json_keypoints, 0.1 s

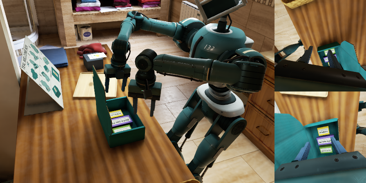R 522 -45 166, 13 0 -99, -99 -3 -13, 69. L 487 226 228, 1 0 -100, 87 -49 0, 50. Base. Camera 761 869 778, -30 -78 -55, -94 34 3
{"right": {"points": [505.6, -44.7, 285.3, 565.8, -43.5, 172.4, 477.5, -45.8, 160.4]}, "left": {"points": [485.9, 226.0, 348.2, 517.1, 209.1, 228.3, 456.2, 243.5, 228.0]}, "base": [0.0, 0.0, 0.000]}

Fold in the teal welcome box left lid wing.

{"right": {"points": [492.8, -48.5, 345.2, 570.4, -46.8, 244.0, 488.4, -48.6, 217.8]}, "left": {"points": [485.8, 226.0, 348.3, 517.0, 209.1, 228.4, 456.2, 243.5, 228.1]}, "base": [-0.1, 0.0, 0.000]}
